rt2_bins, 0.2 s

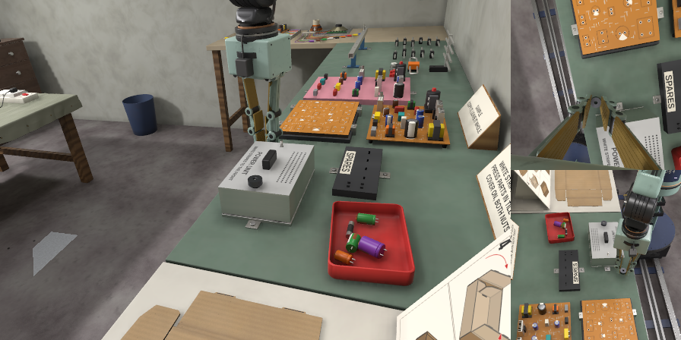R 770 -391 50, 0 0 -100, -34 -94 0, 24. Camera -7 -659 417, 82 32 -48, 32 -94 -9

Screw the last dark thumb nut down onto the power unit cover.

0 122 122 153 128 128 128 234
